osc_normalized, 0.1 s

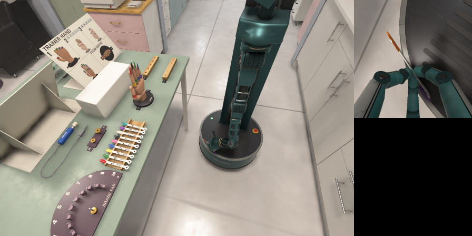R 217 -117 276, -14 -38 -91, -14 92 -37, 0, tips 0 -7 152, 9 5 153, -6 3 152. Base. Camera 922 9 1556, -54 -30 -79, -41 91 -7

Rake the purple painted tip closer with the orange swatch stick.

[0.022, -0.007, 0.000, 0.000, 0.000, 0.000, 1.00, 0.000, 0.000, 0.000, 0.000, 0.000, 0.000, 0.000, 0.000, 0.000, 0.000, 0.000, 0.000]
